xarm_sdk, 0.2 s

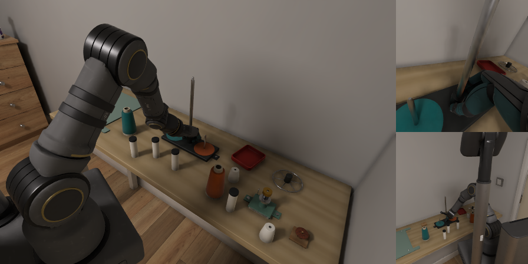R 522 187 34, 31 38 -87, 78 -63 0, 20, tips 12 22 105, 17 56 106, 3 54 106. Camera 82 -357 569, 54 61 -58, 78 -63 6
arm.set_servo_cartesian([522.4, 186.8, 34.3, 179.9, -29.7, 50.9])
arm.set_gripper_position(208)
arm.move_thumb(12.3, 22.3, 105.2)
arm.move_index(17.5, 55.6, 106.3)
arm.move_middle(3.4, 53.6, 105.6)

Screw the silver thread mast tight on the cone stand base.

arm.set_servo_cartesian([522.3, 187.2, 34.2, 179.9, -29.7, 51.0])
arm.set_gripper_position(15)
arm.move_thumb(17.3, 61.2, 85.2)
arm.move_index(16.5, 28.6, 93.2)
arm.move_middle(4.4, 41.7, 99.6)
